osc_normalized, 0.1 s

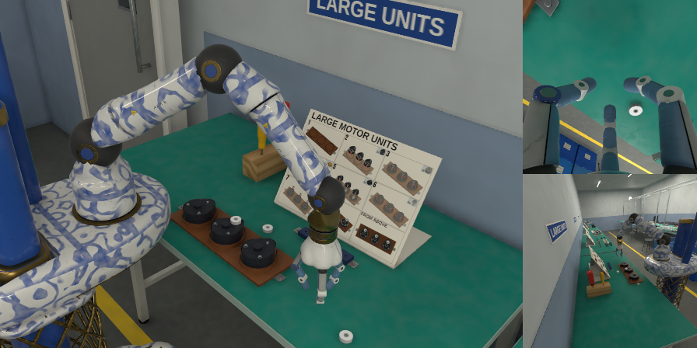R 308 -455 66, 0 0 -100, 28 -96 0, 41, tips 0 -28 147, 24 15 147, -25 14 147. Base. Camera -373 -976 871, 60 62 -51, 72 -69 1

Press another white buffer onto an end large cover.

[0.000, 0.000, 0.000, 0.000, 0.000, 0.000, 0.42, 0.000, 0.000, 0.000, 0.000, 0.000, 0.000, 0.000, 0.000, 0.000, -0.046, -0.067, -0.001]
